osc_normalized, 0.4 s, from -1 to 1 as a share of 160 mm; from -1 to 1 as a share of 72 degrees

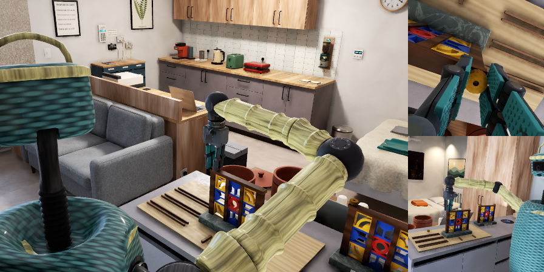R 756 -204 257, 0 0 -100, 50 86 0, 21. Base. Camera -429 -320 821, 93 12 -36, 15 -99 4

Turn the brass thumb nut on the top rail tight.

[0.001, 0.002, 0.000, -0.002, -0.006, -0.630, 1.00, 0.000, 0.000, 0.000]
